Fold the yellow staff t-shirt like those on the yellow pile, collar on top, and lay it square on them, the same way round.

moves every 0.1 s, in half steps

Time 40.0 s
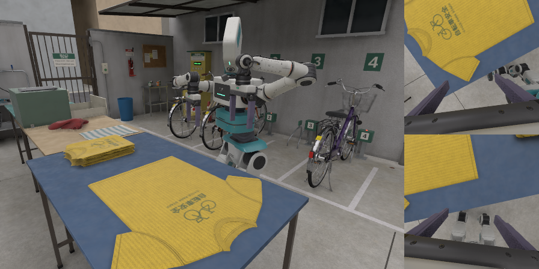C517 R488589582500600500460500592128e460536650 L544567499500600500460500592128e616513514

hold
R482492517498500501500e492480524
R455478540498498504500e483466554
R437470557497498507500e479472572
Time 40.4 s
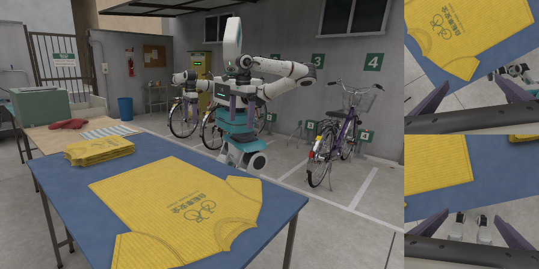C517 R483587586498600499459500591128e459533656 L544567499500600500460500592128e616513514

R433470562497498507500e481480575
R433470562497498507500e489468580
R435470561499498506500e493470579
R435468561499498506500
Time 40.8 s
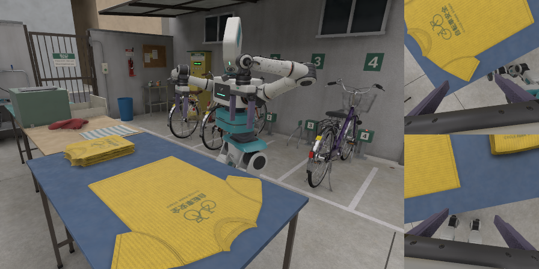C517 R467579601493600496458500591128e456527674 L544567499500600500460500592128e616513514

R434470559499498506500
R434470559497498507500
R433470562497498507500
R435468561497498507500e507492565
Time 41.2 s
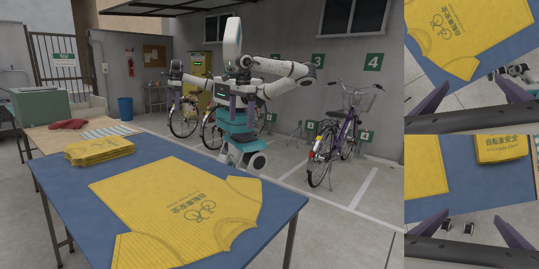C517 R452572615489599493456501590128e455527689 L544567499500600500460500592128e616513514

R434470559499498506500e515478562
R434470559499498506500e517480558
R434468559497498507500
R435470561498498508500
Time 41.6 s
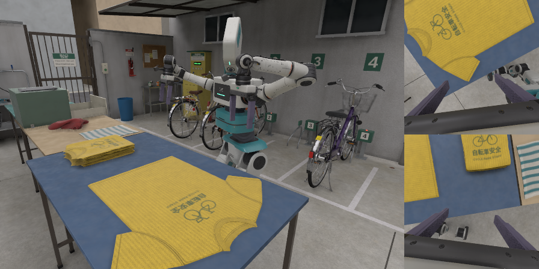C517 R438565628485598491454501589128e459524703 L544567499500600500460500592128e616513514

R435470561498498508500
R434470559497498507500
R434470559497500507500
R434470559497500507500
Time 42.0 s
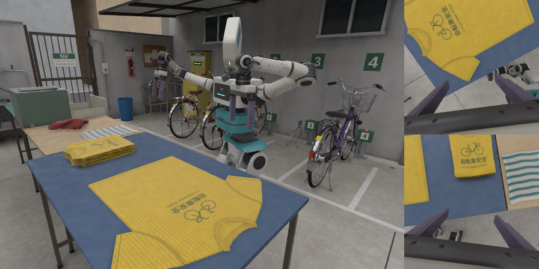C517 R423559641480597489453501588128e461525711 L544567499500600500460500592128e616513514

R435468561497498507500
R451476545499498506500
R479490519
hold
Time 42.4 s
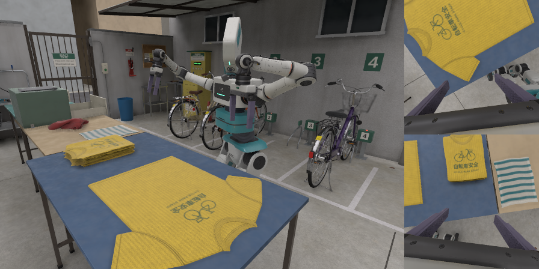C517 R415555649478597487452501588128e463525715 L544567499500600500460500592128e616513514

hold
hold
hold
hold
R500500500 B500500504
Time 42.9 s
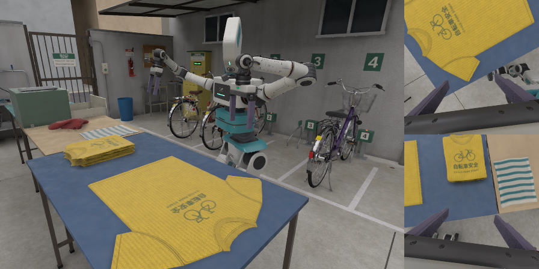C517 R415555649477597487452500588128e463525715 L544567499500600500460500592128e616513514

B500500511
B500500519
B500500526
R501500497 L502500499 B501500533
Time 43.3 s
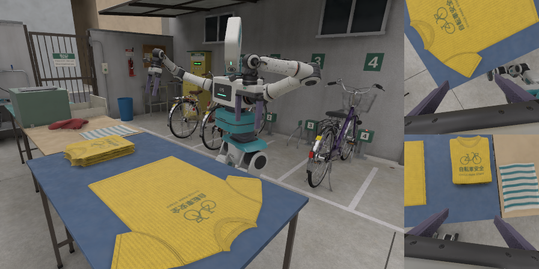C517 R414555639478597486446500584128e458525709 L553567498500600500454500589128e623513517

B501500540
B501500547
B500500553
L503500501 B500500558
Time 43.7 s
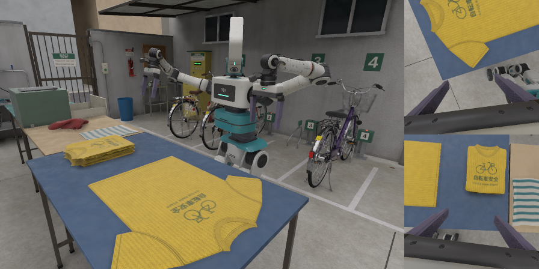C517 R415555615481597483434500575128e448525693 L573567497500600500441500581128e638513526

R499500498 B501500563
R501500497 B501500567
B501500571
B501500575
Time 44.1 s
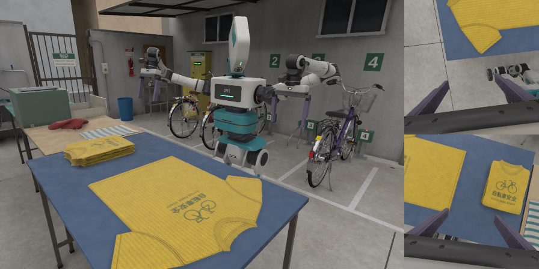C517 R421555583485597479420500560128e438525667 L601567502500600500425500567128e658513543

B501500578
B501500580
B501500581
B501500582
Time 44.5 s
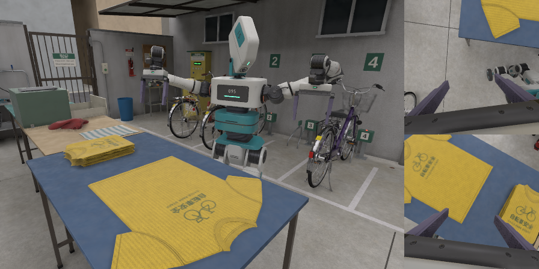C517 R438555549490597476408500538128e433525635 L632567514500600500411500546128e677513569

B501500582
B501500582
B501500580
B501500578
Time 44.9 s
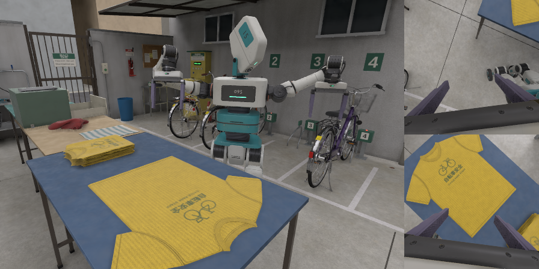C517 R462555520497597475401500514128e437525601 L659567535500600500403500523128e689513598

B501500576
B501500573
B501500569
B501500565
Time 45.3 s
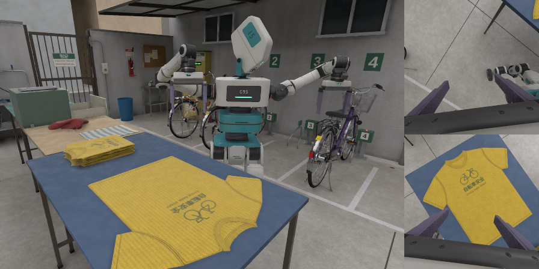C517 R489555500502597475400500492128e447525573 L678567557500600499400500501128e694513627

B501500560
B501500554
B501500548
R497500499 B500500542
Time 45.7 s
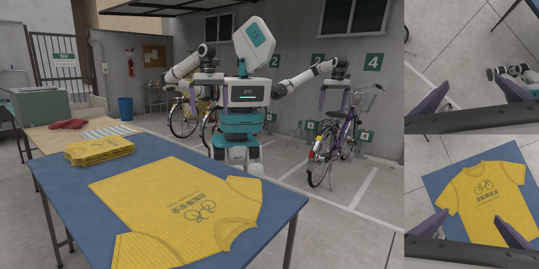C517 R512555489506597475403500476128e458525553 L689567576500600499401500484128e693513648

B500501535
L499500498 B500501528
B500500522
R498500501 B500499514
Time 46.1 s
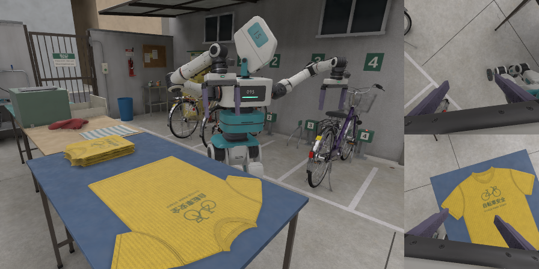C517 R523555485508597476405500468128e466525544 L693567586500600500403500476128e691513660

R497500502 B501500507
B507500501
B519500500
B534500500
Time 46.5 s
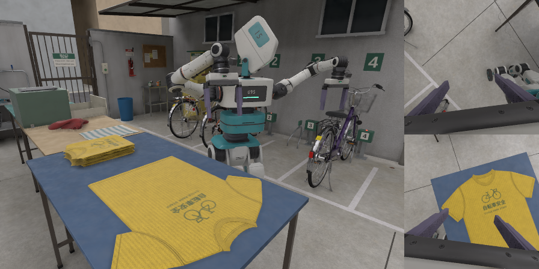C517 R525554480509596475405500468128e467525540 L694566582500600499403500476128e691513658

B546500500
L501502494 B550500500
B544500500
B532500500
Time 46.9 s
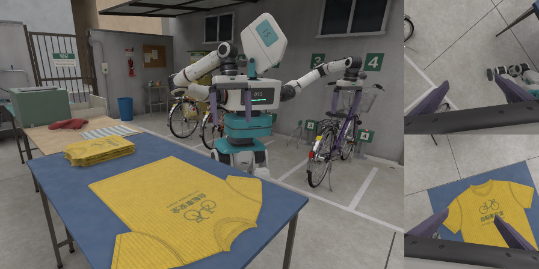C517 R530555459508597476405500468128e472525520 L699567561500600500403500476128e696513638

B516500500
B503500497
B498500490
B499500480
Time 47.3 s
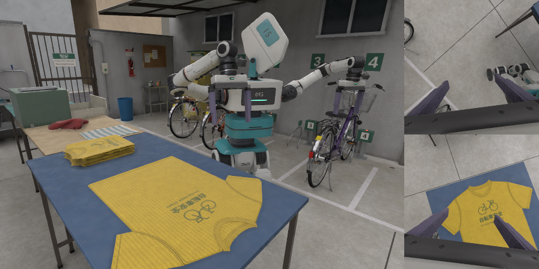C517 R528555459508597475405500470128e472525517 L699567558500600500402500478128e697513632

R498502497 B500500471
R498502497 B501500462
L497500499 B501500454
R498498501 B501500446
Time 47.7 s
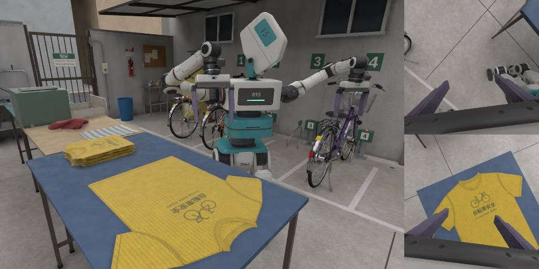C517 R512555464505597475402500480128e463525529 L693567544500600500401500488128e700513618

L499500498 B501500440
R498500501 B502500434
B502500429
B501500425
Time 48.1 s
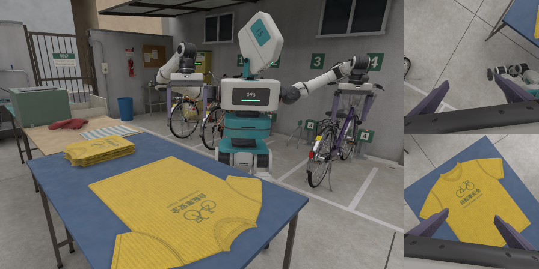C517 R482555481500597474400500503128e450525552 L676567517500600500401500511128e700512591

B501500423
B501500421
L499500498 B502500420
B502500421
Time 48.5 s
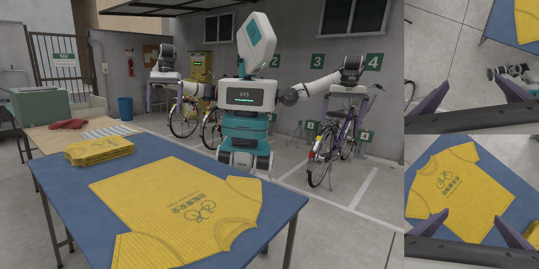C517 R455555506493597475404500527128e441525582 L652567493500600500406500535128e693512560

B501500423
B501500426
B501500430
B501500435
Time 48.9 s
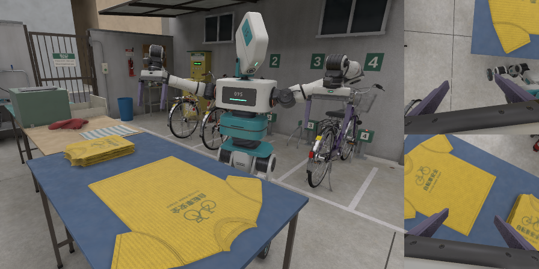C517 R436555534488597477412500548128e440525612 L625567478500600500417500555128e680512532

B501500441
L503500501 B501500448
B501500455
B501500463
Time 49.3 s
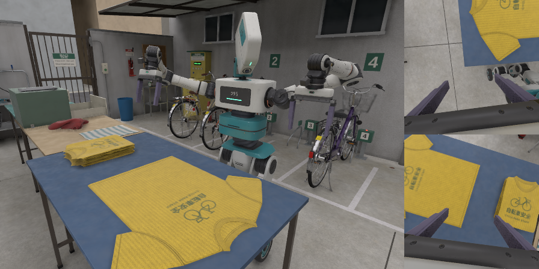C517 R427555553485597479420500559128e443525633 L607567471500600500425500566128e667513515

R501500497 B501500472
B500500482
L503500501 B500500491
R502500499
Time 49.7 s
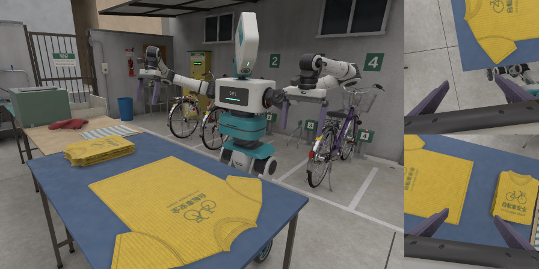C517 R424555562484597480423500564128e445525640 L599567469500600500429500571128e661513509

hold
hold
hold
hold
hold
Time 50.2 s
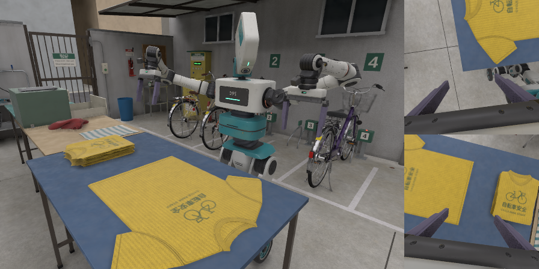C517 R424555561484597480423500564128e445525640 L599567469500600500429500571128e661513510

L501506494501502502500
L502514489502506506500
L501524483504508509500
L499534477505512511500
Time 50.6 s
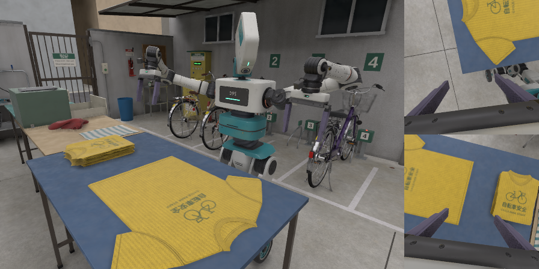C517 R424555561484597480423500564128e445525640 L599571466495600502433495574128e663516508

L496544472504518514500e506552477
L491554468506522516500e505564472
L482566466506526516500e499572467
L473576467503532515500e489572462
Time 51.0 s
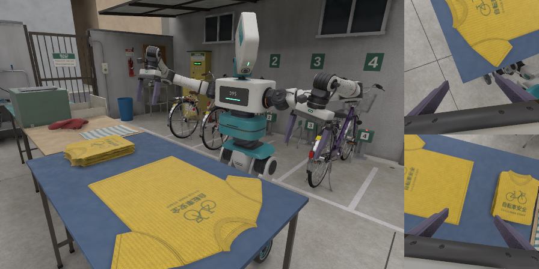C517 R424555561484597480423500564128e445525640 L596584459484598509449484585128e663530502

L460582469502538513500e479570458
L448584472501542512500e469570453
L436586476498546511500e456568452
Re501500502 L426584480497552509500e446560452
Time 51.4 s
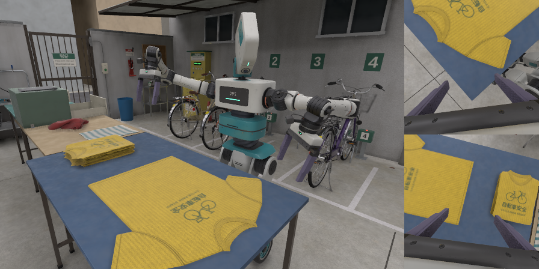C517 R424555561484597480423500564128e445525640 L584602454479596516482480596128e656546492

L421578486492556506500e435548450
L411568485488560503500e425534449
L415562487487560499500e421522454
L423548486483558497500e424514462
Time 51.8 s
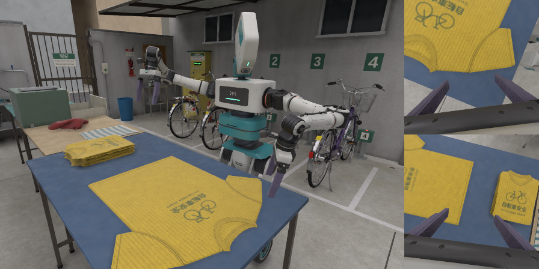C517 R424555561484597480423500564128e445525640 L568615451484597517521486597128e640554482

L432538485482554495500e428504469
L438528483482550495500e432496474
L447518482481546493500e441488480
L457510483483538492500e446486483
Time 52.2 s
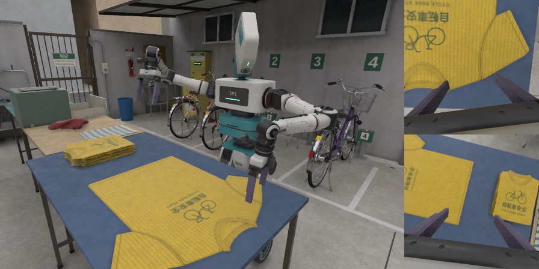C517 R424555561484597480423500564128e445525640 L553622447496600507560497580128e625554476

L467504483486530493500e456488488
L477502487489524495500e466490492
L486500490493516497500e483492497
L492500496496506498500
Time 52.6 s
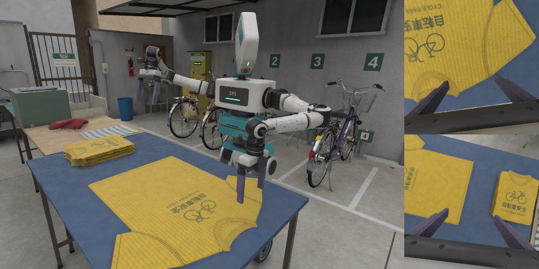C517 R424555561484597480423500564128e445525640 L548622444500600501571499570128e617551474

hold
hold
hold
hold
R505520497501512497495 L501504502500500500496
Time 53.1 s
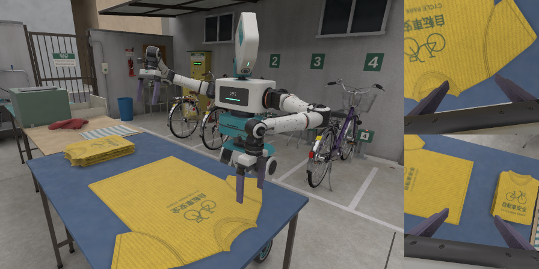C517 R424555561484597480423500564128e445525640 L548622444500600500571500570128e617551474

R510540493499526496490 L501508502500500500492
R512548492499532496500 L500508500
R511548495501532494495 L500508500500500500487
R511548495501530494500 L500508500
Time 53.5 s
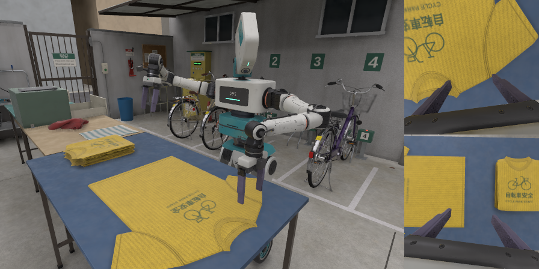C517 R427566560483597485442503581114e444528640 L548624444500600500571500570115e617552474

R513548494500530493495 L500508500500500500496
R513546494500530493500 L500508500
R512546492499530496495 L500508500500500500496
R512546492499530496500 L500508500
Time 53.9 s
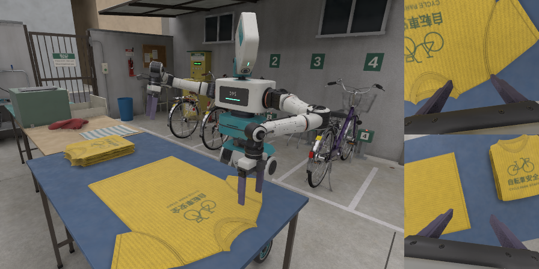C517 R429575558484598488460505591104e443532638 L548626444500600500571500570107e617552474

R513548494501530494495 L500508500500500500496
R513546494500530493500 L500508500
R513546494500530493495 L500506500501500502496
R513546494499530496500 L500506500
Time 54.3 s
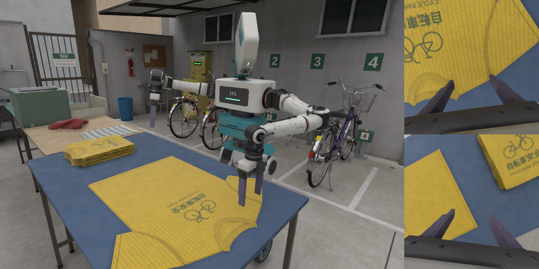C517 R433587557486599492485506599094e443535636 L548628444500600500571500570099e617553474

R512546492499530496496 L502508499498500501495
R512546492501530494500e499510491 L500508500
R513548494501530494495 L500508500500500500496
R513546494498530494500 L500508500
